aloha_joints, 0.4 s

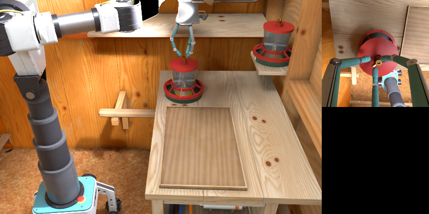R joints 92 -9 -90 56 92 -91 -170, 635 176 206, 0 0 -100, -56 -83 0, 29, tips 0 -21 199, 18 10 199, -18 10 200. Torso joints 452. Base. Camera 449 -1154 840, 4 82 -57, 100 -7 -2
[1.607, -0.164, -1.573, 0.986, 1.598, -1.582, -2.963, 0.16, 0.000, -0.021, 0.199, 0.018, 0.010, 0.199, -0.018, 0.010, 0.200, 0.452, 0.000, 0.000, 0.000]

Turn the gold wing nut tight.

[1.609, -0.151, -1.579, 0.983, 1.607, -1.576, -2.152, 0.17, 0.000, -0.021, 0.199, 0.018, 0.010, 0.199, -0.018, 0.010, 0.200, 0.448, 0.000, 0.000, 0.000]
